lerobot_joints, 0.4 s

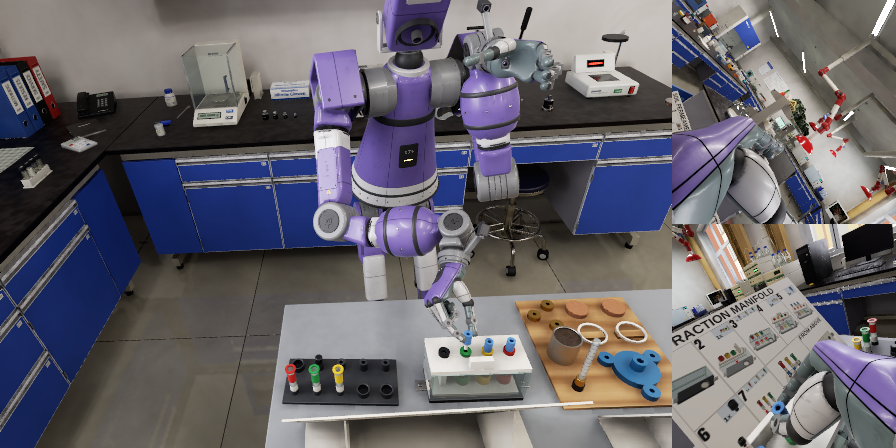R joints 48 13 -55 95 -25 -92 142, 575 -68 1006, 79 22 -58, 26 -97 0, 3, tips 15 34 124, 16 59 125, 7 45 63, -10 43 55. L joints 68 -11 -21 133 -11 -97 100, 456 3 1468, 68 -73 7, -73 -68 -4, 96, tips 15 12 123, 21 -106 124, 4 -106 125, -13 -107 122. Torso joints 523. Base. Camera 1079 -380 1670, -81 13 -58, 20 98 -7
{"right_j1.pos": 47.7, "right_j2.pos": 13.2, "right_j3.pos": -54.9, "right_j4.pos": 94.5, "right_j5.pos": -24.5, "right_j6.pos": -91.8, "right_j7.pos": 141.7, "right_grip.pos": 4, "right_thumb_x.pos": 15.0, "right_thumb_y.pos": 33.6, "right_thumb_z.pos": 123.8, "right_index_x.pos": 16.0, "right_index_y.pos": 59.0, "right_index_z.pos": 125.0, "right_middle_x.pos": 6.6, "right_middle_y.pos": 44.9, "right_middle_z.pos": 63.0, "right_ring_x.pos": -9.9, "right_ring_y.pos": 43.1, "right_ring_z.pos": 55.3, "left_j1.pos": 68.0, "left_j2.pos": -11.1, "left_j3.pos": -21.1, "left_j4.pos": 133.2, "left_j5.pos": -11.3, "left_j6.pos": -97.1, "left_j7.pos": 100.4, "left_grip.pos": 100, "left_thumb_x.pos": 15.1, "left_thumb_y.pos": 12.0, "left_thumb_z.pos": 123.1, "left_index_x.pos": 21.1, "left_index_y.pos": -105.7, "left_index_z.pos": 124.2, "left_middle_x.pos": 4.0, "left_middle_y.pos": -106.2, "left_middle_z.pos": 125.3, "left_ring_x.pos": -12.5, "left_ring_y.pos": -106.9, "left_ring_z.pos": 121.5, "t1.pos": 522.7, "forward.pos": 0.0, "left.pos": 0.0, "turn_left.pos": 0.0}

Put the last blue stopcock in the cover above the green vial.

{"right_j1.pos": 47.0, "right_j2.pos": 13.1, "right_j3.pos": -55.1, "right_j4.pos": 93.2, "right_j5.pos": -25.2, "right_j6.pos": -90.6, "right_j7.pos": 142.7, "right_grip.pos": 0, "right_thumb_x.pos": 16.0, "right_thumb_y.pos": 44.6, "right_thumb_z.pos": 120.4, "right_index_x.pos": 17.5, "right_index_y.pos": 49.4, "right_index_z.pos": 121.7, "right_middle_x.pos": 6.6, "right_middle_y.pos": 45.0, "right_middle_z.pos": 63.0, "right_ring_x.pos": -9.8, "right_ring_y.pos": 42.8, "right_ring_z.pos": 55.5, "left_j1.pos": 68.0, "left_j2.pos": -11.0, "left_j3.pos": -21.1, "left_j4.pos": 133.2, "left_j5.pos": -11.3, "left_j6.pos": -97.1, "left_j7.pos": 100.4, "left_grip.pos": 100, "left_thumb_x.pos": 15.0, "left_thumb_y.pos": 12.0, "left_thumb_z.pos": 123.1, "left_index_x.pos": 21.1, "left_index_y.pos": -105.6, "left_index_z.pos": 124.2, "left_middle_x.pos": 4.0, "left_middle_y.pos": -106.2, "left_middle_z.pos": 125.3, "left_ring_x.pos": -12.6, "left_ring_y.pos": -106.9, "left_ring_z.pos": 121.5, "t1.pos": 522.7, "forward.pos": -0.2, "left.pos": -0.2, "turn_left.pos": 0.0}
